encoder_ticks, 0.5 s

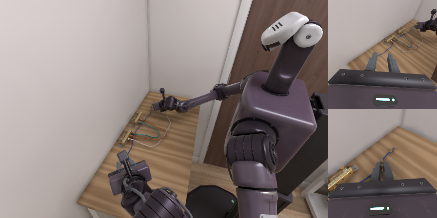R joints 42 35 -69 98 33 -82 -123, 624 -191 62, 72 -38 -57, -47 -88 0, 10. L joints -37 49 65 130 -71 14 -113, 416 351 237, 71 -50 -50, -57 -82 0, 28. Torso joints 728. Base. Camera 153 578 730, 37 -70 -61, -87 -49 3
2521,2445,1265,3160,2420,1117,653,10,1632,2610,2788,3525,1242,2210,763,28,728,0,0,2048

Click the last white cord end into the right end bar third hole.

2343,2435,1465,3259,2256,1278,528,0,1633,2612,2788,3525,1242,2210,763,28,727,0,0,2048
